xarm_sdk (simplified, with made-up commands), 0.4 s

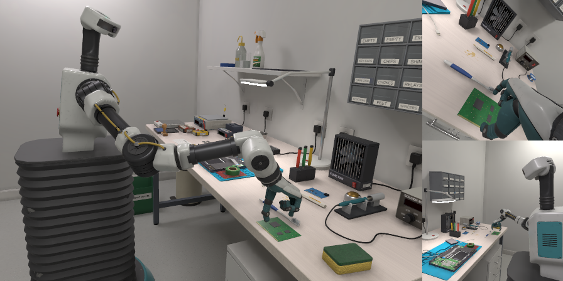R 490 -661 43, -1 1 -100, 100 1 -1, 47, tips 15 4 122, 15 89 123, 6 44 74, -10 40 66, -21 40 59. Camera -15 -1268 460, 41 88 -26, 91 -41 4
arm.set_servo_cartesian([490.4, -660.9, 42.9, -179.4, -0.3, 90.3])
arm.set_gripper_position(417)
arm.move_thumb(14.7, 4.5, 122.4)
arm.move_index(14.9, 89.2, 123.2)
arm.move_middle(6.0, 43.8, 74.0)
arm.move_ring(-9.7, 40.3, 66.0)
arm.move_little(-21.2, 39.6, 59.5)

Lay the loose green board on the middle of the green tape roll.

arm.set_servo_cartesian([490.0, -660.4, 15.7, -179.4, -0.3, 90.3])
arm.set_gripper_position(414)
arm.move_thumb(14.6, 5.1, 122.3)
arm.move_index(14.8, 89.3, 123.2)
arm.move_middle(6.0, 43.8, 74.1)
arm.move_ring(-9.8, 40.6, 65.5)
arm.move_little(-21.8, 39.7, 58.9)
